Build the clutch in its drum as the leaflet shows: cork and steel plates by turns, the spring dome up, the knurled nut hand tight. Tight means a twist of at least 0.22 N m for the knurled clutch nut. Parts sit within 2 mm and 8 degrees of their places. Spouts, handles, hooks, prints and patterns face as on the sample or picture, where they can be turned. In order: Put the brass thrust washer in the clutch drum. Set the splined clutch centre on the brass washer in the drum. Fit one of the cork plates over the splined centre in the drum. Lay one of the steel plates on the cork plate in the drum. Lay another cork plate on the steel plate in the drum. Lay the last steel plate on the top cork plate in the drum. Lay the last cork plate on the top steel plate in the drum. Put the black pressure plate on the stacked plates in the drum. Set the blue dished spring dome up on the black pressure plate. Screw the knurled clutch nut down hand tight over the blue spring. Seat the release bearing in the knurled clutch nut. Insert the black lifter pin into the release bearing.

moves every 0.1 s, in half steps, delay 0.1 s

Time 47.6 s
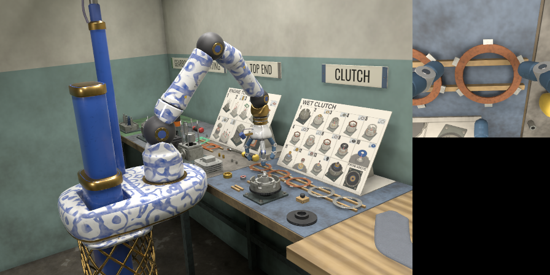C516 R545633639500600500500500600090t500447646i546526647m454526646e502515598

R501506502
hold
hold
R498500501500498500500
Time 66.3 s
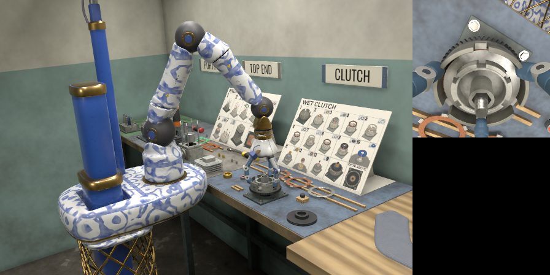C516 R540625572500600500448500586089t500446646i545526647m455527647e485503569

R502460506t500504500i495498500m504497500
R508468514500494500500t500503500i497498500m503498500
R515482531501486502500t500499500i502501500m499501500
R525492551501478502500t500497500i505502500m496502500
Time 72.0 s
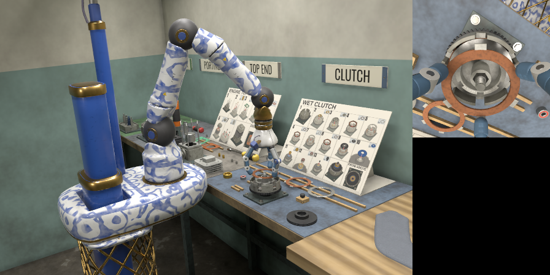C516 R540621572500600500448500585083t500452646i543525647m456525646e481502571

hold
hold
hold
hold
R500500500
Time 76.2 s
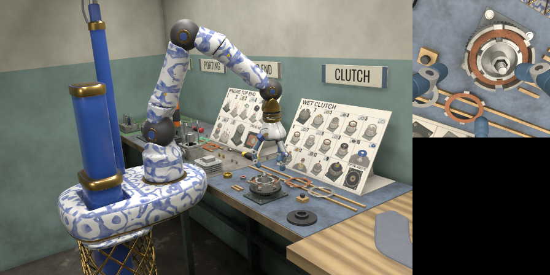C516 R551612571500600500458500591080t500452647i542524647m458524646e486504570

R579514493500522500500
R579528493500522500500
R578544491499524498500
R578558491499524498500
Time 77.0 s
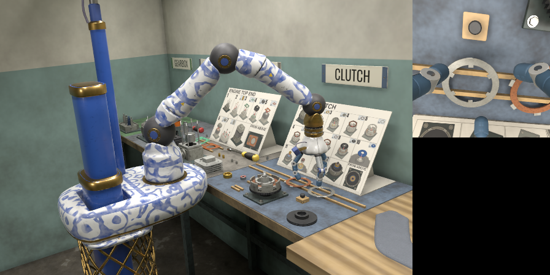C516 R583630568499600500488499599079t500453647i541524647m458524646e515526567

R520522497499506498500
R508510500
hold
hold
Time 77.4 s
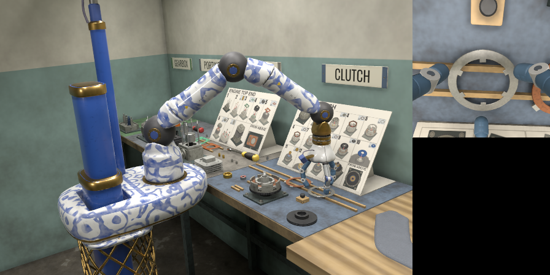C516 R587634568500600500492500600079t500453647i541524647m458524646e518530567

hold
R498504501
R501508502500498500500
R501512504
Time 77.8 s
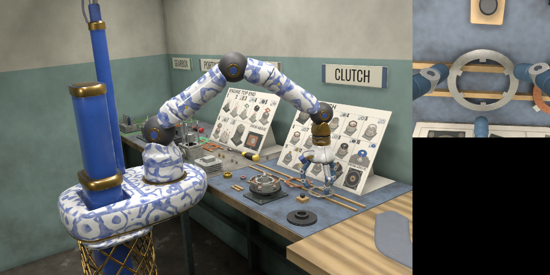C516 R587635568500600500492500600079t500453647i541524647m458524646e518530567

R501514504500498500500
R499514502
R501510502
R500504500
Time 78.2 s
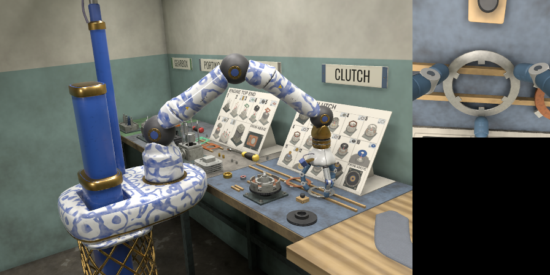C516 R587637568500600500491500600079t500453647i541524646m458524646e519531567

hold
Rt500503500i497499500m502499500
Rt500505500i496498500m504497500
hold
Rt500505500i496498500m504498500
Ri496498500m504498500
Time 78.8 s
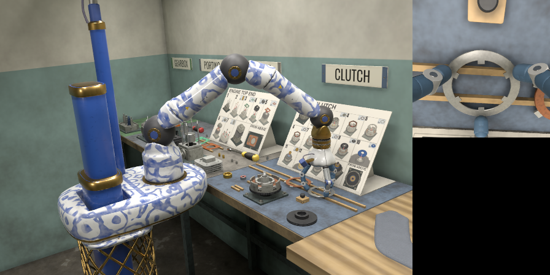C516 R587637568500600500491500600073t500457647i539522646m460523646e519531567

Ri500500501m504498500
Rt500503500i496498500
Rt500508498i489494498m511494498
R500504500t500514497i482490496m517490496
Rt500515497i481489496m518489496
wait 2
R500500500
R500492500
R496474501
R488452501500496500500
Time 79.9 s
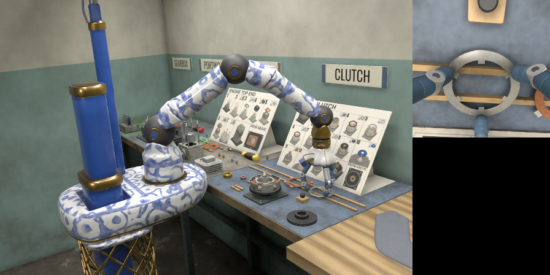C516 R587635569500600500491500600072t500458647i539523647m461523647e518530567

R469432502500492500500
R451420503500486500500
R431422505500482500500
R419430506501478502500
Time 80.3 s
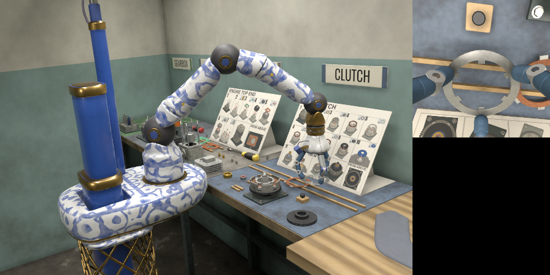C516 R579621569501600500483500599072t500458647i539523647m461523647e506517567

R413450508501476502500
R411470508501474502500
R408486507501474502500
R410498506501476502500
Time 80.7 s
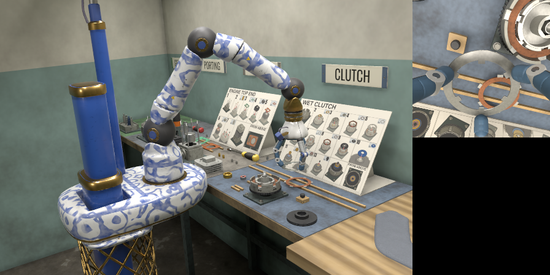C516 R561612570501600500466500594072t500458647i539523647m461523647e489505569

R415510507501478502500
R425522506501480504500
R443536505501484504500
R464544504501488502500
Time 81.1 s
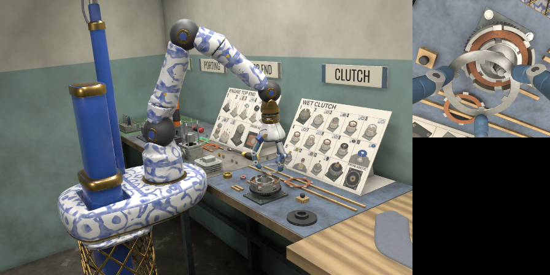C516 R542617572500600500450500587072t500458647i539523647m461523647e480501571

R482534501
R492520500
hold
hold
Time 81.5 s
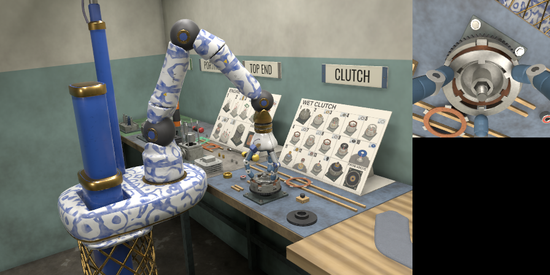C516 R540622572500600500448500585072t500458647i539523647m461523647e482502570

hold
R500500500
R500502500
R500504500
R500508500
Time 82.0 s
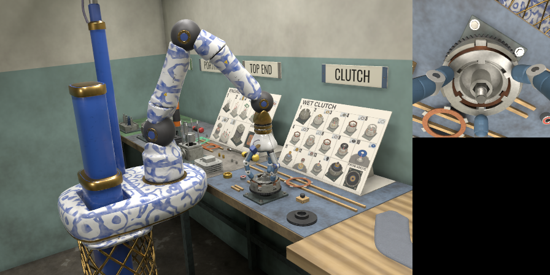C516 R540622572500600500448500585072t500458647i539523647m461523647e482502570

R500510500
R500510500
R499510498
R499512498
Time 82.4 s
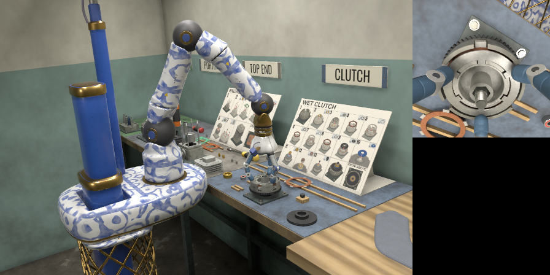C516 R540625572500600500448500585072t500458647i539523647m461523647e484503570

R500512500
hold
R500504500
hold
hold
R500500500
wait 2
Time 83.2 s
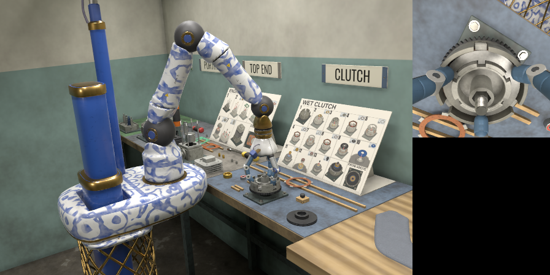C516 R540626572500600500448500585072t500458646i539522647m461522646e485503569

hold
Rt500514497
Rt500509498i487492497m513492497
Rt500500499i497498499m504498499
Rt500493500i503502500m497502500
Rt500492500i504502500m496503500
Rt500491500i505503500m495503500
Rt500491500i505503500m494504500
Rt500493500i505503499
Ri504502500m495503501
